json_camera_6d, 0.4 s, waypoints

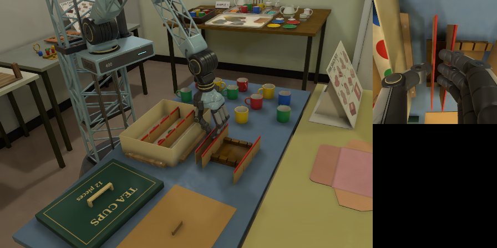R 102 22 1266, 16 86 48, 86 12 -50, 10, tips 0 -18 175, 30 16 178, 0 16 178, -30 16 178. Base. Camera 767, -8 -85 -52
{"arm": {"position": [0.102, 0.022, 1.266], "rotation": [0.485, -0.490, 0.724, 0.860, 0.117, -0.496], "gripper": 0.010, "thumb": [0.000, -0.018, 0.175], "index": [0.030, 0.016, 0.178], "middle": [0.000, 0.016, 0.178], "ring": [-0.030, 0.016, 0.178]}, "base": [0.000, 0.000, 0.000]}

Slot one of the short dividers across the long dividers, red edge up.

{"arm": {"position": [0.102, 0.024, 1.267], "rotation": [0.486, -0.488, 0.725, 0.859, 0.115, -0.498], "gripper": 0.000, "thumb": [0.000, -0.012, 0.176], "index": [0.030, 0.010, 0.178], "middle": [0.000, 0.008, 0.178], "ring": [-0.030, 0.009, 0.178]}, "base": [0.000, 0.000, -0.001]}
